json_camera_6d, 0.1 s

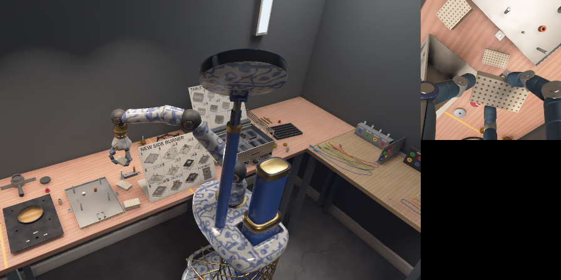R -431 103 1587, -8 82 57, -72 -44 53, 47, tips 0 -30 146, 28 16 146, -28 15 146. Base. Camera 1202, 8 -82 -57
{"arm": {"position": [-0.431, 0.103, 1.587], "rotation": [-0.687, 0.366, -0.628, -0.722, -0.440, 0.534], "gripper": 0.047, "thumb": [0.000, -0.030, 0.146], "index": [0.028, 0.016, 0.146], "middle": [-0.028, 0.015, 0.146]}, "base": [0.000, 0.000, 0.000]}

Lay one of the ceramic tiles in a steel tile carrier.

{"arm": {"position": [-0.425, 0.059, 1.557], "rotation": [-0.687, 0.368, -0.626, -0.722, -0.438, 0.535], "gripper": 0.033, "thumb": [0.000, -0.024, 0.144], "index": [0.019, 0.011, 0.143], "middle": [-0.018, 0.010, 0.143]}, "base": [0.000, 0.000, 0.000]}
